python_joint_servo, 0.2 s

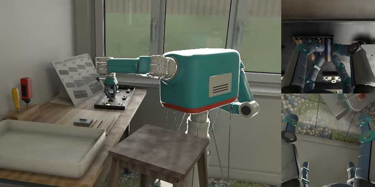R joints -31 6 -16 132 0 -98 0, 152 -253 553, -2 2 -100, 99 13 -2, 126, tips 0 -73 123, 72 0 123, 0 72 123, -72 0 123. L joints 81 44 -75 72 -92 82 44, 571 217 759, 0 0 -100, 100 -1 0, 22, tips 0 17 122, 18 0 123, 0 -18 123, -18 0 123. Torso joints 313. Base. Camera -889 1157 1291, 74 -61 -29, -63 -78 3
right.servo_j([-0.544, 0.106, -0.280, 2.309, 0.005, -1.702, 0.007])
right.gripper.move(0.126)
right.move_thumb(0.000, -0.073, 0.123)
right.move_index(0.072, 0.000, 0.123)
right.move_middle(0.000, 0.072, 0.123)
right.move_ring(-0.072, 0.000, 0.123)
left.servo_j([1.414, 0.762, -1.316, 1.260, -1.606, 1.427, 0.773])
left.gripper.move(0.022)
left.move_thumb(0.000, 0.017, 0.122)
left.move_index(0.018, 0.000, 0.123)
left.move_middle(0.000, -0.018, 0.123)
left.move_ring(-0.018, 0.000, 0.123)
torso.move(0.313)
base.move(0.000, 0.000, 0.000)

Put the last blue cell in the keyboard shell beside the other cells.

left.servo_j([1.420, 0.768, -1.313, 1.266, -1.602, 1.434, 0.774])
left.gripper.move(0.023)
left.move_thumb(0.000, 0.018, 0.122)
left.move_index(0.020, 0.000, 0.123)
left.move_middle(0.000, -0.019, 0.123)
left.move_ring(-0.019, 0.000, 0.123)
